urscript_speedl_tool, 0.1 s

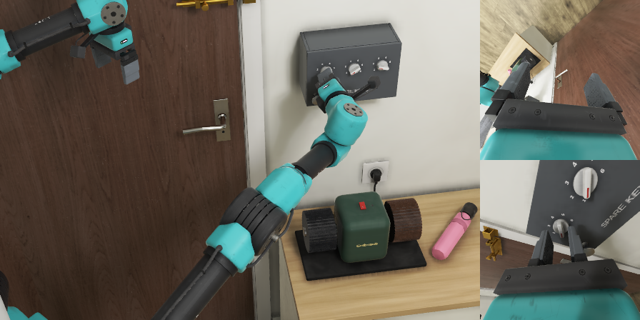R 180 1021 1547, -13 0 99, 56 82 7, 28. L -320 847 1368, 0 100 0, -71 0 71, 94. Camera 2232, -3 64 77, 100 5 0

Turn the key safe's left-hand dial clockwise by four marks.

speedl(in_tool([0.008, -0.005, 0.068, 0.00, 0.00, 0.00]), a=5) # right
rq_move(178) # right
speedl(in_tool([0.000, 0.000, 0.000, 0.00, 0.00, 0.00]), a=5) # left
rq_move(0) # left
